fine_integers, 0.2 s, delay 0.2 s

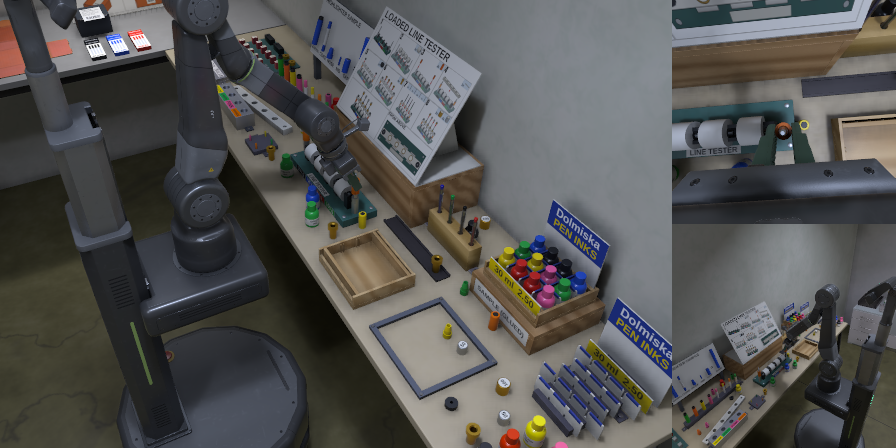R 436 -47 119, 42 0 -91, 0 -100 0, 18. Base. Camera -170 -1174 1088, 33 68 -65, 89 -45 -1
43556,-4677,11861,30696,40,6671,1825,0,0,0

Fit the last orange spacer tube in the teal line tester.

43584,-4678,10433,30692,53,6663,1273,1,6,1
